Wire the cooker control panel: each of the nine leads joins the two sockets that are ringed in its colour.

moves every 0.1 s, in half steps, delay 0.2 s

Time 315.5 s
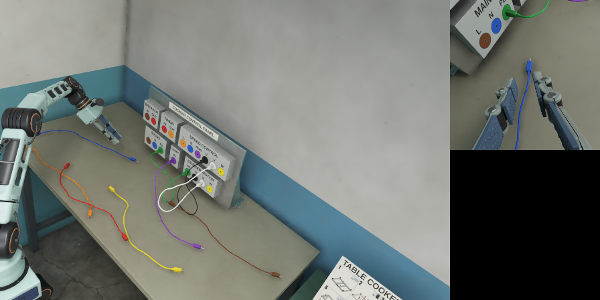C535 R427748588570571495493500400026e371687504

R532500495
R518500498
R513498498
R508500500500500500500
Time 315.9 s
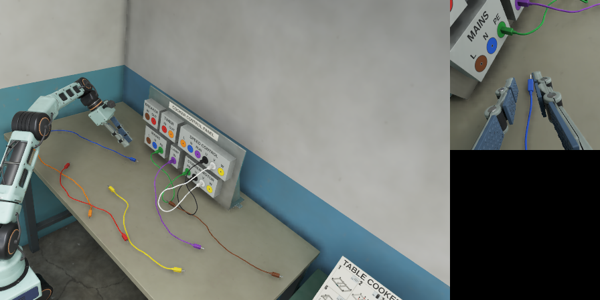C535 R437748587570571490486500401026e377692507

hold
hold
R500498500
hold
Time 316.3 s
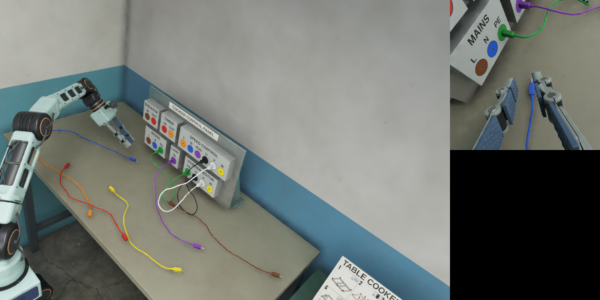C535 R438748587570571490486500401026e378692507

hold
R503510500500502500500
R507524498500504500500
R513544498500508500500
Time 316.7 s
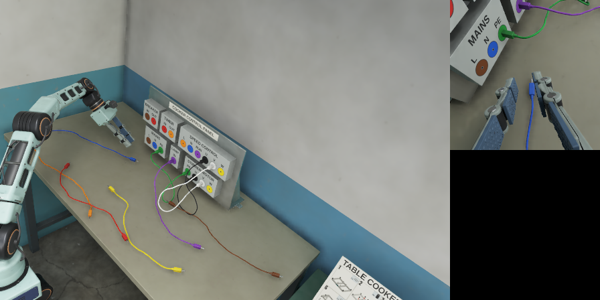C535 R438748587570571490486500401026e378692507

R516558498500510500500
R513560498500510500500
R508552497500508500500
R504536498
